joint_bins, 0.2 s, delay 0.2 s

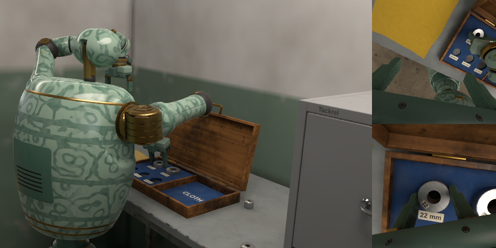R joints 105 2 -113 87 101 -76 106, 509 44 883, 28 3 -96, 10 -99 0, 52. L joints 144 45 -112 104 161 -115 93, 442 223 1162, 0 0 -100, 0 -100 0, 110. Torso joints 292. Base. Camera -869 -1065 1474, 79 56 -23, 59 -81 5

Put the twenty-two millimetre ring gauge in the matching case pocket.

127 128 128 128 128 129 127 148 128 128 128 128 128 128 128 255 128 128 128 128
